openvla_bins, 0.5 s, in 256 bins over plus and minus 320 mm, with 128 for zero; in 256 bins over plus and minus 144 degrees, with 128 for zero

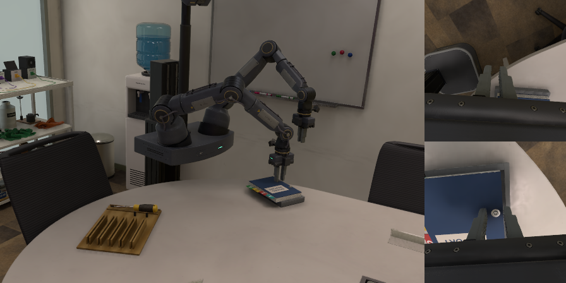R 309 170 2073, -5 95 30, 85 -12 51, 26. L 434 -9 2198, -5 95 30, 52 28 -80, 12. Base. Camera 836, 5 -95 -30

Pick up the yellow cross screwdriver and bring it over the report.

121 119 107 129 140 136 102 128 128 128 128 128 128 28 128 128 128
